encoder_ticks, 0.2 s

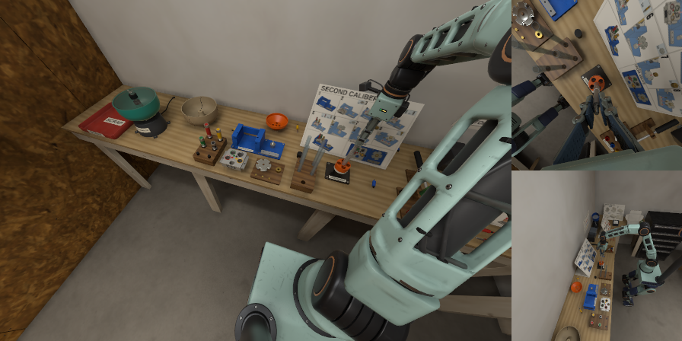R joints 16 26 11 91 -6 63 105, 540 -70 226, 0 -1 -100, 95 -31 0, 13. Torso joints 352. Base. Camera -12 158 678, 54 18 -82, 32 -95 0
2228,2347,2174,3088,1981,2763,3245,13,352,0,0,2048

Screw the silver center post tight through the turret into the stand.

2187,2347,2122,3088,2001,2760,3542,0,353,0,0,2048
